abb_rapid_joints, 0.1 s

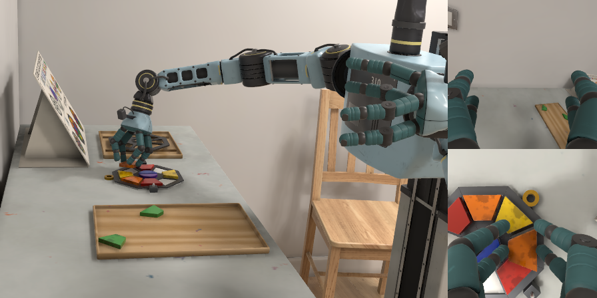R joints 70 64 -81 50 -70 67 -156, 547 -514 45, 27 27 -93, 70 -71 0, 27, tips 19 -22 130, 19 21 130, -19 26 131, -19 -26 131. L joints 3 38 68 125 -79 87 -89, 371 424 427, 89 -46 -7, -41 -85 34, 112, tips 19 66 131, 19 -66 131, -19 -66 131, -19 66 131. Torso joints 674. Base. Camera 748 1158 585, -26 -92 -28, -97 25 7
T_ROB_R: MoveAbsJ [70.0,64.3,-81.3,50.1,-69.8,67.0,-155.7], vmax, fine, tool0;
T_ROB_R: g_MoveTo 27.3;
T_ROB_R: Set_thumb [18.5,-22.1,130.3];
T_ROB_R: Set_index [18.6,21.4,130.1];
T_ROB_R: Set_middle [-18.6,25.6,130.8];
T_ROB_R: Set_ring [-18.6,-25.5,131.0];
T_ROB_L: MoveAbsJ [3.5,38.5,68.4,125.4,-78.6,87.5,-88.6], vmax, fine, tool0;
T_ROB_L: g_MoveTo 111.7;
T_ROB_L: Set_thumb [18.6,66.1,131.0];
T_ROB_L: Set_index [18.6,-66.1,131.0];
T_ROB_L: Set_middle [-18.6,-66.1,131.0];
T_ROB_L: Set_ring [-18.6,66.2,131.0];
Set_torso [673.7];
Set_base [0.0,0.0,0.0];

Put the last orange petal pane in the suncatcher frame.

T_ROB_R: MoveAbsJ [69.7,63.6,-81.3,49.2,-69.6,66.9,-156.6], vmax, fine, tool0;
T_ROB_R: g_MoveTo 27.1;
T_ROB_R: Set_index [18.6,21.1,130.0];
T_ROB_R: Set_middle [-18.6,20.6,129.9];
T_ROB_R: Set_ring [-18.6,-20.5,130.1];
Set_base [0.0,-0.1,0.0];
